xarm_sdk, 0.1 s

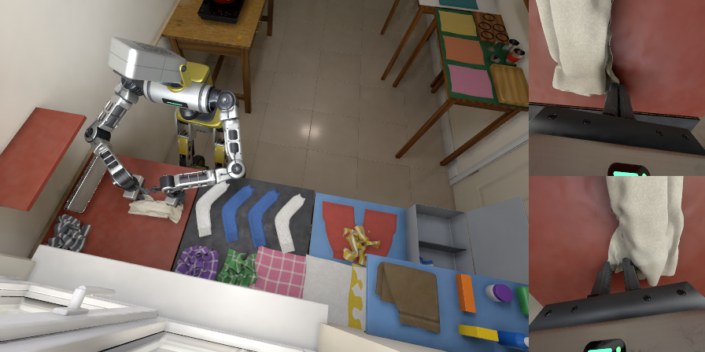R 469 -113 793, 0 0 -100, 100 8 0, 21. L 452 81 794, 0 0 -100, -100 6 0, 2. Base. Camera 781 557 1980, -43 -9 -90, -24 97 2
right.set_servo_cartesian([469.5, -112.8, 793.2, -179.8, 0.3, 94.5])
right.set_gripper_position(161)
left.set_servo_cartesian([452.0, 81.3, 793.6, -179.9, 0.2, -93.2])
left.set_gripper_position(14)
base.move(0.0, 0.0, 0.0)

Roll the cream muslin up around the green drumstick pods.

right.set_servo_cartesian([469.6, -113.8, 790.2, -179.8, 0.3, 94.5])
right.set_gripper_position(101)
left.set_servo_cartesian([452.4, 81.6, 791.7, -180.0, 0.2, -93.2])
left.set_gripper_position(37)
